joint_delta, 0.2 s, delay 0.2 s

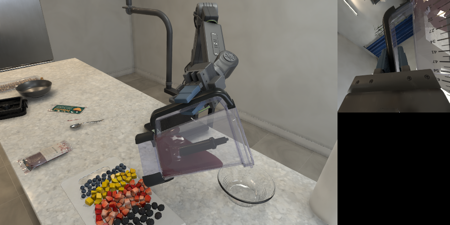R joints -47 24 95 -103 38 48, 489 380 288, 95 15 -26, -29 31 -91, 22. Camera 831 680 526, -60 -63 -50, -73 69 1

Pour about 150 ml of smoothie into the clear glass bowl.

R501494506497500503479
